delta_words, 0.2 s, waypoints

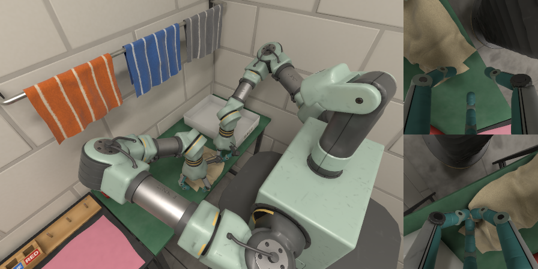R 68 780 601, -9 99 -11, -99 -8 7, 2, tips 0 -10 143, 8 2 143, -8 3 143. L -41 741 450, 1 100 -1, 76 -2 -65, 58, tips 0 37 147, 32 -19 147, -32 -18 147. Base. Camera 1625, -2 72 70, 100 3 0

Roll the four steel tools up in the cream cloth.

R down 1 tipnear 3 tipleft 2 open 25t500523484i470485474m529485474 L right 30 down 5 away 15 tipnear 1 cw 3 tipright 1 open 1t500500500i500500500m500500500 B500500500
